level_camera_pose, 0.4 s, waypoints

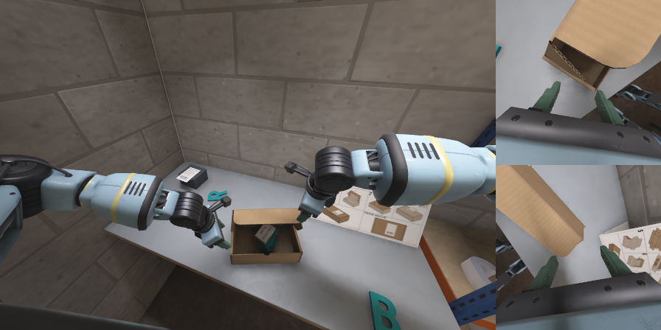R 177 396 338, 2 94 35, 48 -32 82, 80. L -82 526 320, 34 91 22, 38 8 -92, 66. Base. Camera 661, 0 58 81, 100 0 0
R544599334502594535548468582080 L480632330534591522538508408066 B500500500

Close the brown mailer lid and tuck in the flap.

R533601340501598522522479595095 L481636333541591505510502400070
